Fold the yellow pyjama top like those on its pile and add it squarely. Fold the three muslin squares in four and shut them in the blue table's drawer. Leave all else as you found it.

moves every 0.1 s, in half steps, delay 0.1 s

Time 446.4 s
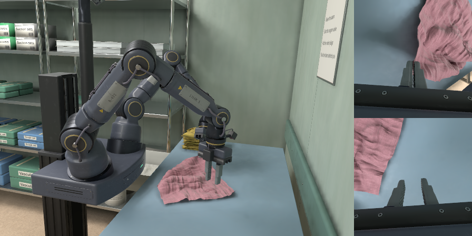C514 R536614484499600500571500429031e474511465 L534627573488588455446456428002e493521630

hold
L497498497
hold
L497498497
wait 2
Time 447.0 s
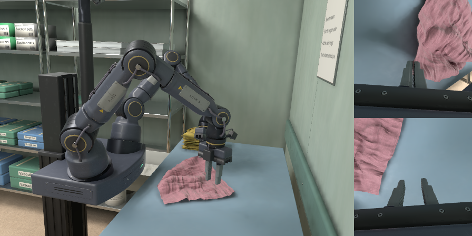C514 R536614484499600500571500429031e474511465 L533627572488588455446456428002e493520629

hold
R508500512500498500500
R519500526500494500500
R531504542501492499500
R538508550501490499500
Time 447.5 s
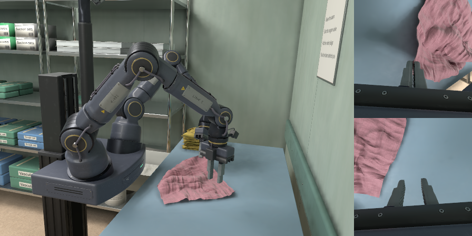C514 R539614488499600500573500431031e476512467 L533627572488588455446456428002e493520629

R540512555500488500500
R538514552499488499500
R535518549500488497500
R535520547501488499500
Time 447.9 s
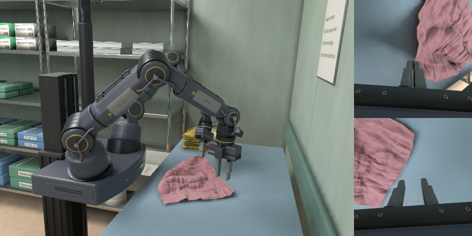C514 R548617500500600500578500438031e484518473 L534627572488588455446456428002e493520629

R535522544501488499500
R532526544502488496500
R530536541502486493500
R528542536503484492500
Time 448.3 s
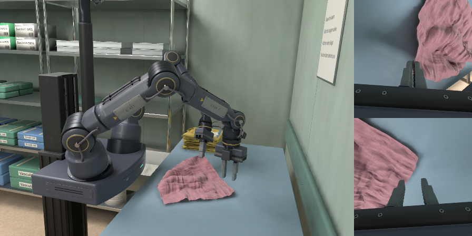C514 R555623510501600501584499445031e491526480 L534627572488588455446456428002e493520629

R522540529503486492500
R515530519502490493500
R507516510
hold
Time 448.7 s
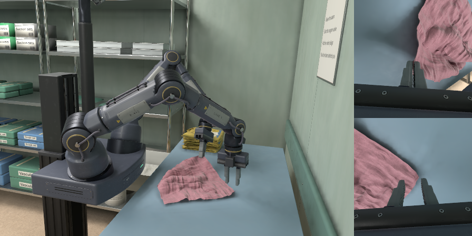C514 R560631516506600502588496453031e495533484 L533627572488588455446456428002e493520629

hold
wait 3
R496498496
hold
hold
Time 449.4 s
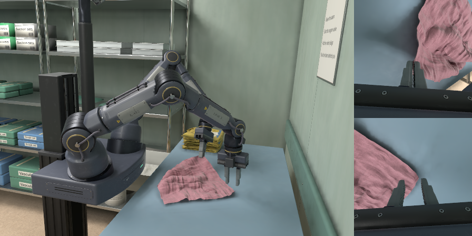C514 R560631515506600502588496453031e495533484 L533627572488588455446456428002e493520629

hold
R501504499500500503500
R506510500497500506500
R507520502497500508500
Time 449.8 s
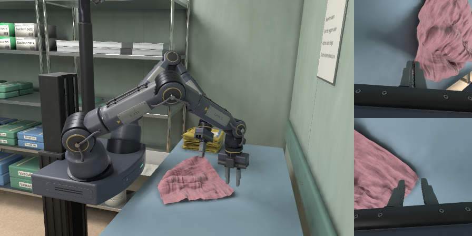C514 R560632515505600502588497453031e496534484 L533627572488588455446456428002e493520629

R507526502497500508500
R503530500
R499530499
R499526499
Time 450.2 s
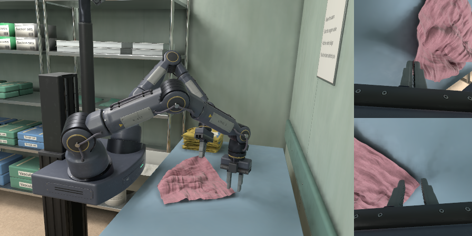C514 R562638516500600500588500453031e499541487 L534627572488588455446456428002e493520629

R499518499500500500500
R499508499
hold
hold
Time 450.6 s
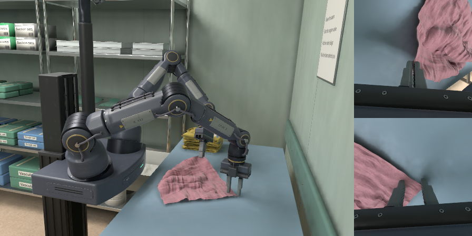C514 R562642516500600500588500453031e500543487 L533627572488588455446456428002e493520629

R495496494
R492494491
R493496490
R495500491
hold
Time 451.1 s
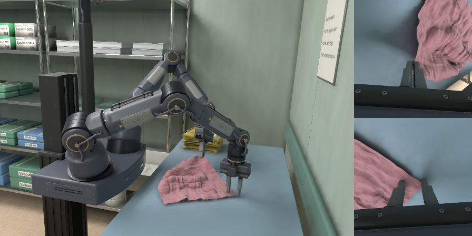C514 R561641515500600500588500453031e500542486 L533627572488588455446456428002e493520629

hold
hold
R497500500
R496504498
R496506498
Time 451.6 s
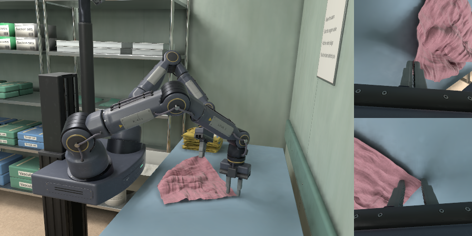C514 R561642514500600500588500453031e500542486 L533627572488588455446456428002e493520629

R499506499
R499506499
R497508500
hold
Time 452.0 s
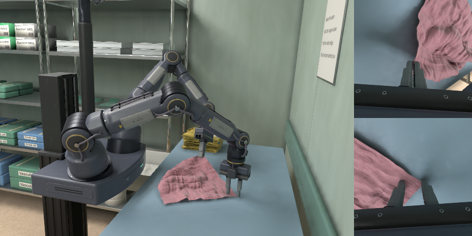C514 R561642514500600500588500453031e500543486 L533627572488588455446456428002e493520629

hold
R497508500500500500492
R496506498
hold
hold
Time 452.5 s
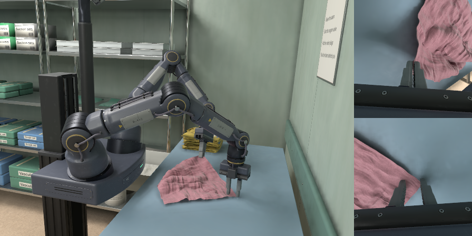C514 R561642514500600500588500453023e500543486 L533627572488588455446456428002e493520629

hold
hold
R497506500500500500492
hold
hold
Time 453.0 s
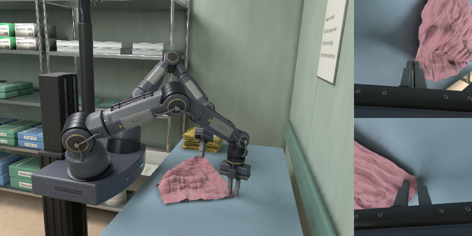C514 R561642514500600500588500453015e500543486 L533627572488588455446456428002e493520629

hold
R496506498500500500493
hold
hold
hold
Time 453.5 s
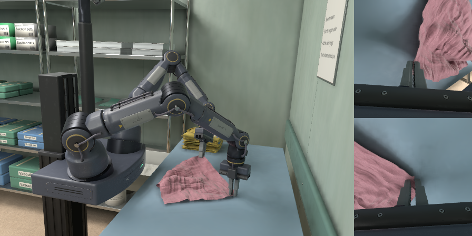C514 R561642514500600500588500453008e500543486 L533627572488588455446456428002e493520629

R496506498500500500495
hold
hold
hold
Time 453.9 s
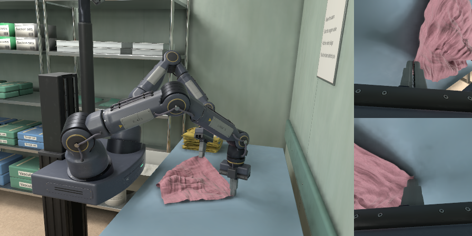C514 R561642514500600500588500453000e500543486 L533627572488588455446456428002e493520629

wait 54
R496500498500500500506 L499500493
R496494498500500503509 L502502487
R497486500 L504506480
R496478501500500500524 L505508476
R490474501 L505508473
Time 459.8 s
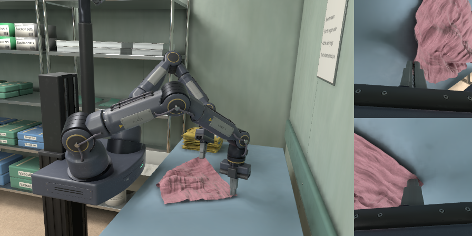C514 R561641514499600500588501453003e500542486 L534628570488588455446456428002e495521628

R489476502500500500514 L507506472499500499500
R489484502 L505504476
R490490504 L502502485
R493494501 L500500492
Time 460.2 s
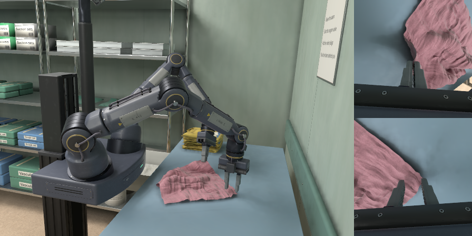C514 R559637515499600500588501453031e498538486 L536630565488588454446456429002e499523626

hold
hold
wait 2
R496500501
R491502502
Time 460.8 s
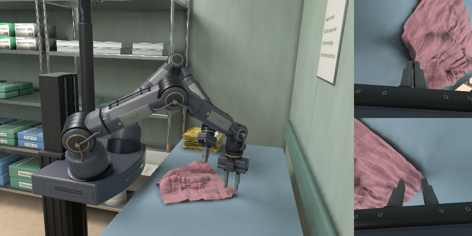C514 R558636515499600500588501453031e498538486 L536630564488588454446456429002e499523626

R489502502
R489504502501500499503
R491506502
R493508501
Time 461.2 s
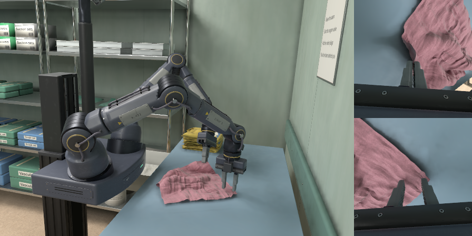C514 R557637516500600500588500453031e498537486 L536630564488588454446456429002e499523626

R493508501
R493508501
R494508500
R497510500
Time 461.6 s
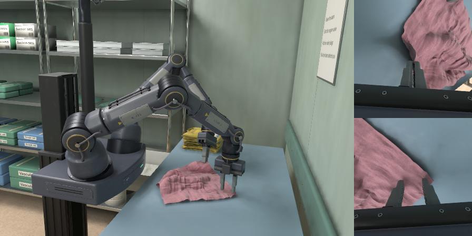C514 R556639516500600500588500453034e498537486 L536630564488588454446456429002e499523626

R497510500
hold
hold
hold
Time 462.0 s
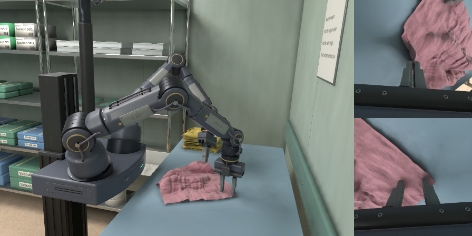C514 R556641516500600500588500453034e498538486 L536630564488588454446456429002e499523626

R499500499
R499504499
R497506500
R496506498
R496506498500500500497
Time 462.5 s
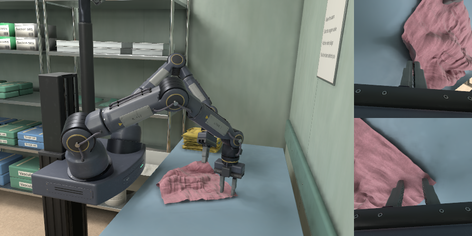C514 R556642517500600500588500453034e498539486 L536630564488588454446456429002e499523626

R497508497500500500496
R497508497500500500509
R496508498500498500490
R496508498500498500503
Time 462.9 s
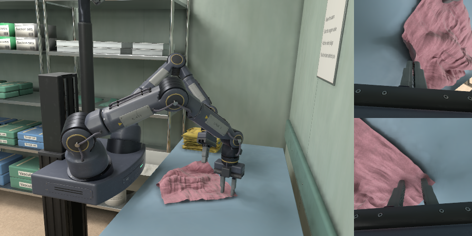C514 R556642516500600500588500453030e498539486 L536630564488588454446456429002e500523626

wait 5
R496508498500500500493
hold
R496506498
R496506498501500501504
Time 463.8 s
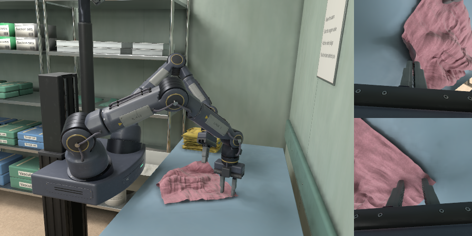C514 R556642516501600500589500454033e498539486 L536630564488588454446456429002e500524626

hold
R496504498
R496504498500500500493
R496506498
hold
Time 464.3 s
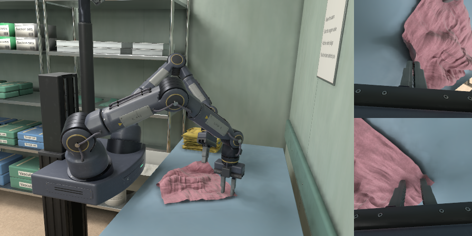C514 R556642516501600500589500454027e498539486 L536630564488588454446456429002e500524626

hold
hold
hold
R496506498500500500493
hold
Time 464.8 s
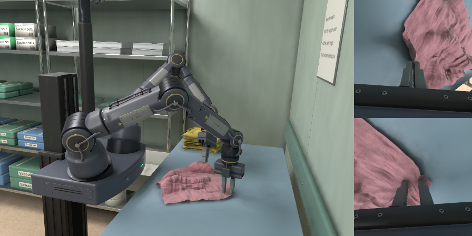C514 R556642516501600500589500454020e498539486 L536630564488588454446456429002e500523626

hold
hold
R494504500500500503495
hold
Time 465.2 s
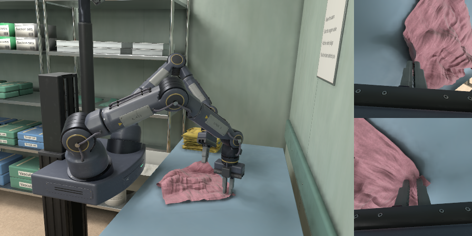C514 R556642516500600500589500454006e498539486 L536630564488588454446456429002e500524626

R496506498500500500500
hold
R496506498500500500495
hold
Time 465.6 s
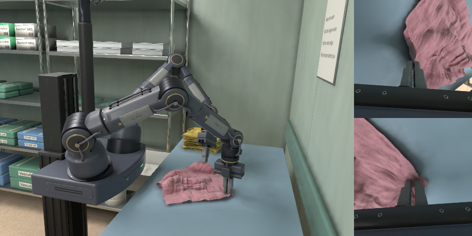C514 R556642516501600500589500454002e498539486 L536630564488588454446456429002e500523626

hold
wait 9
R493490498501500501500 L500488500501506499500
R492470497503500500500 L501476499503512494500
R487446495504498499500 L501462499505516490500
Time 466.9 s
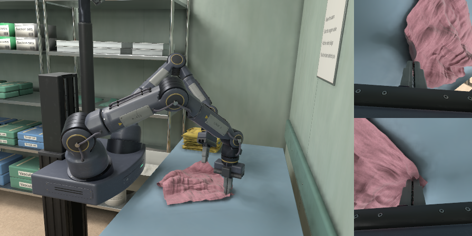C514 R556642516500600500589500453001e498538486 L537629564488588455444456429002e499523626

R483432494504498499500 L501454499508520488500
R482428492504498499500 L501450501509522486500
R479426492503496497500 L501448501508524485500
R476428492502494493500 L499448501506524483500
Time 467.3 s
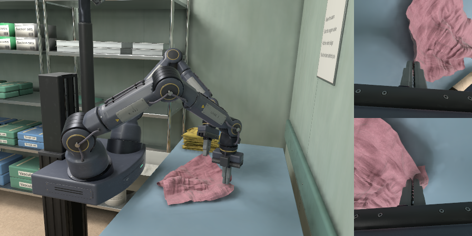C514 R553629515501600503589501455001e493529482 L538620564490592461431465436002e495517623

R473430492502494493500 L497448503508524482500
R471430492502496493500 L496446504508524482500
R466432493502496493500 L494446503509524483500
R465432494500494492500 L494446503508524482500
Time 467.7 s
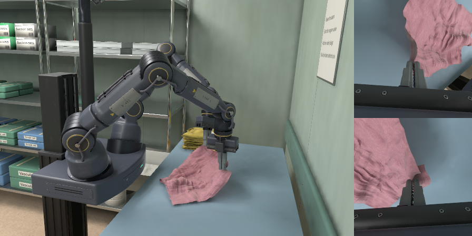C514 R548613514506600505591497458001e484517477 L538609565495595468417478449002e486509621

R462432494500494492500 L493444504508526482500
R461434496502494493500 L493444504506524483500
R461436496502496493500 L493444504508524485500
R462436497500496494500 L493446504508524485500
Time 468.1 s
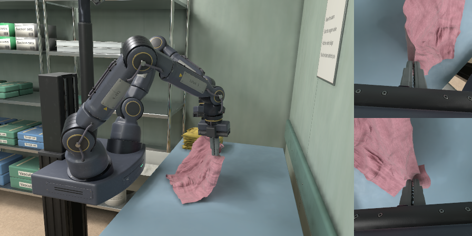C514 R540599513512599506592491462001e471507473 L537597566503596474407493465002e476503618

R460436498500494494500 L490444504508524485500
R460438498500494492500 L488442505508524485500
R459440500500494492500 L484442506509526486500
R456438503500494492500 L481442506509526486500
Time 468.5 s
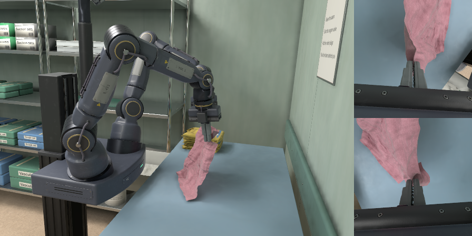C514 R532585512517598507593486465001e459500469 L535585567509597479402506482002e466498615

R453438505502496493500 L481442506508526488500
R452440507502496493500 L479440506508526488500
R453444505499494493500 L477440508508524488500
R450440508499494493500 L476438509509526486500e433488466
